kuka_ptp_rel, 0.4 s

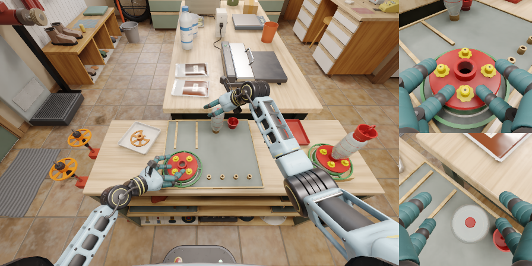R joints 38 7 -22 73 -145 67 -112, 658 -72 176, 50 44 -74, 65 -76 -1, 77, tips 19 -47 131, 19 47 131, -19 47 131, -19 -47 131. L joints -25 20 -11 115 -122 34 -142, 418 98 86, 63 -63 -45, -70 -71 0, 66, tips 19 42 131, 19 -41 131, -19 -21 131, -19 21 131. Torso joints 793. Base. Head 0 53. Camera 128 0 685, 60 0 -80, 0 -100 0

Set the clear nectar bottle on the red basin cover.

R: PTP_REL {A1 -0.47, A2 -0.12, A3 -0.68, A4 -2.34, A5 0.02, A6 -2.83, A7 -0.33}
R: GRIP(77.3)
L: PTP_REL {A1 0.06, A2 -0.01, A3 -0.01, A4 -0.06, A5 0.00, A6 0.01, A7 0.01}
L: GRIP(66.8)
